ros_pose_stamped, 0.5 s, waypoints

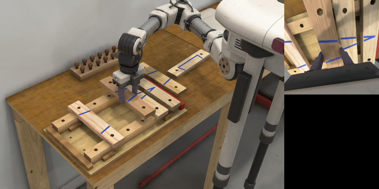R 502 263 107, 0 0 -100, -3 -100 0, 51. Base. Camera -292 1008 994, 54 -56 -63, -69 -72 4
pose: {position: {x: 0.5020, y: 0.2628, z: 0.1068}, orientation: {x: -1.000, y: 0.017, z: 0.000, w: 0.001}}
gripper: {position: 0.0512}
base: {forward: 0.0000, left: 0.0000, turn_left: 0.000}

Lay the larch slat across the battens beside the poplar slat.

pose: {position: {x: 0.5004, y: 0.2702, z: 0.0978}, orientation: {x: -1.000, y: 0.002, z: 0.002, w: 0.005}}
gripper: {position: 0.0402}
base: {forward: -0.0001, left: 0.0000, turn_left: 0.000}
